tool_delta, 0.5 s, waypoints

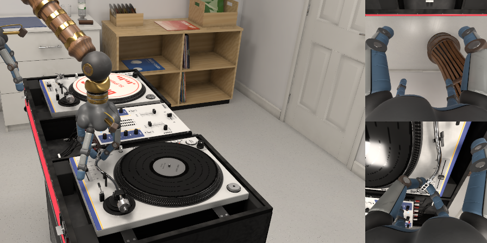R -206 661 1035, 0 100 -1, -98 0 20, 8, tips 0 -14 179, 131 0 169, 0 14 179, -131 0 170. L -563 493 1162, 0 100 0, 94 0 -34, 195, tips 0 110 179, 110 0 179, 0 -110 179, -110 0 179. Camera 690, 3 46 89, 100 -8 0

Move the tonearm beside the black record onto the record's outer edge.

R495491487500500506492t500507496i488500507m500488493r503500502 L500500500500500500500
